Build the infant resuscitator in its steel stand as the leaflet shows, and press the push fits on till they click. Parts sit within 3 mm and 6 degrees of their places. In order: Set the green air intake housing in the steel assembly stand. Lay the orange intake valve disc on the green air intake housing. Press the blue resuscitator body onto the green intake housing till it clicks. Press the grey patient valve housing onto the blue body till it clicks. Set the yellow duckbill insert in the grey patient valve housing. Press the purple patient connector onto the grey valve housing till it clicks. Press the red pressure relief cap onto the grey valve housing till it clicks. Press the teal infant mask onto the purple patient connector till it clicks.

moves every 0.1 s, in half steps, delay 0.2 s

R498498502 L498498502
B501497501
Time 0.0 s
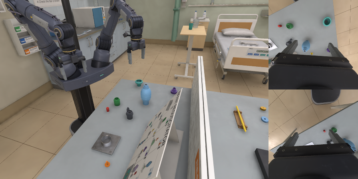C532 R414592439500600500569500572110e349505473 L500591484500600500569500572110e469511553

B505489503
B510479505
R498502496 L498500496 B516468508
B520459510
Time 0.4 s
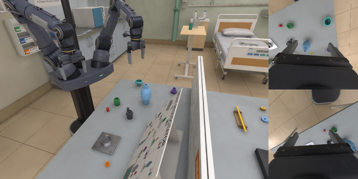C532 R414591436500600500569500573110e348505468 L499591481500600500569500573110e467511549

B523451512
B526445513
B528441515
B530439515
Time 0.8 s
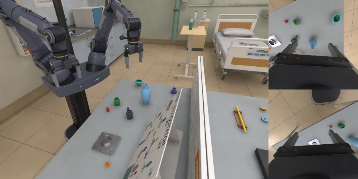C532 R411592415500600500566500575110e344505446 L494591464500600500566500575110e461511531

B529441515
B527443514
B525446514
B522454511
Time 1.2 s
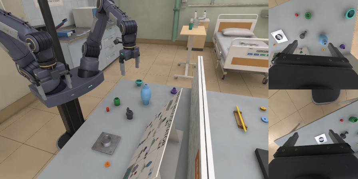C532 R408592390500600500563500578110e340505417 L489591442500600500563500578110e452511508

B519462510
B514472507
B509481505
hold
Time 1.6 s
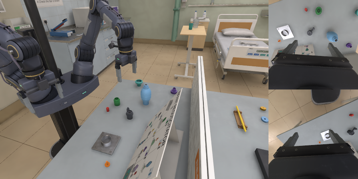C532 R407592372500600500561500580110e338505399 L487591427500600500561500580110e448511492

hold
hold
hold
hold
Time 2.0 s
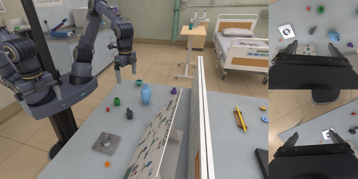C532 R407591371500600500560500580110e338505397 L486591426500600500560500580110e447511491

hold
hold
hold
L494510508500500500460
L486524518500502500460
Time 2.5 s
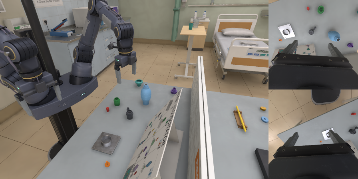C532 R407592371500600500560500580110e338505396 L486591426500600500560500580110e447511490

L477542532500506500460
L467560543500508500500
L461572549500508500460
L459576553500510500468
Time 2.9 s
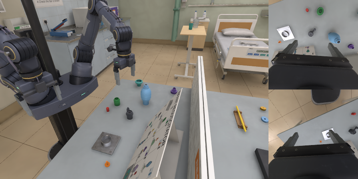C532 R407592371500600500560500580110e338505396 L483598430500600500563500578102e446510494

L459580555500512500500
L459580553498512500500
L459578553498510500500
L459576551500510500500
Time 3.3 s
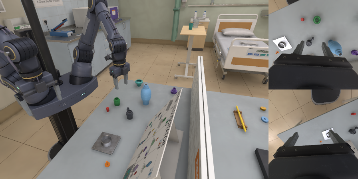C532 R407592371500600500560500580110e338505396 L474615441500600500568500573062e446510498

L465570543500510500500
L471562535500508500500
L482552524500506500500
L488544516
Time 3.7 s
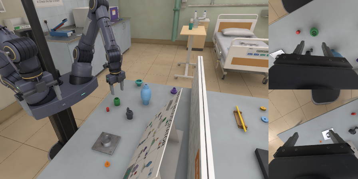C532 R407592371500600500560500580110e338505396 L467631451500600500574500568062e449511496

L494530508
L496518504
L498510502
hold
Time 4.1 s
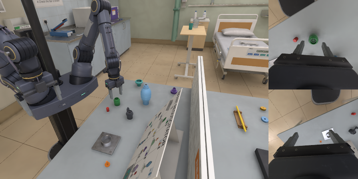C532 R407592371500600500560500580110e338505396 L465639454500600500575500566062e451514491

hold
hold
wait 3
L498496502
hold
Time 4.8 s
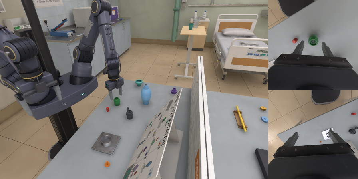C532 R407592371500600500560500580110e338505396 L465640454500600500575500566062e452514491

hold
hold
L500510500
L500520500
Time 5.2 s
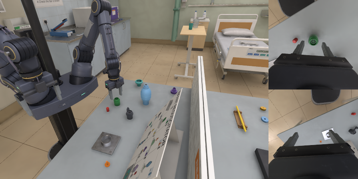C532 R407592371500600500560500580110e338505396 L464640454500600500575500566062e451514491

L500526500
L500528502500502500500
L500526502
L500520502
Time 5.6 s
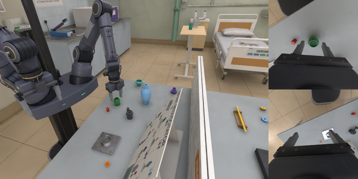C532 R407592371500600500560500580110e338505396 L465645454500600500575500566062e454516487

L498514500
L498508500
hold
L500500502
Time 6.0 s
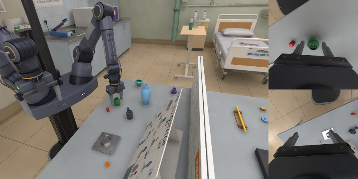C532 R407592371500600500560500580110e338505396 L465649453500600500575500566062e456518484

hold
hold
L498498502500500500475
hold
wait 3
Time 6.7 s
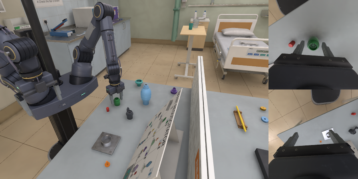C532 R407592371500600500560500580110e338505396 L465649454500600500575500566060e456518484

hold
hold
L500486500500500498495
L498472494
L497464470500500500500
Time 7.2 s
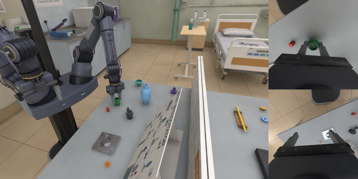C532 R407592371500600500560500580110e338505396 L465649454500600500576500566041e455518484

L495466444
L493474418
L492482400
L490486392
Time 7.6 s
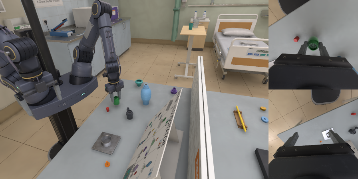C532 R407592371500600500560500580110e338505396 L464642447500600500576500566041e453516485

L490486394
L492486392
L492486394
L492486390
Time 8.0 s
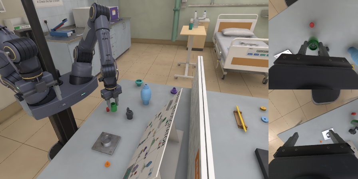C532 R407592371500600500560500580110e338505396 L462639422500600501576500566041e451521470

L492488394
L492488396
L492488396
L494490406
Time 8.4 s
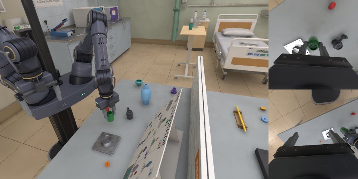C532 R407592371500600500560500580110e338505397 L461636399500600501576500566041e449529457

L495496418
L495508438
L497518456
L498520480
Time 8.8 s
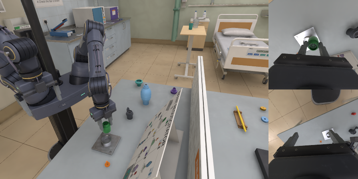C532 R406592371500600500560500580110e338505397 L460635379500600500575500566041e446539445

L500518494
hold
L500502504500498500500
hold
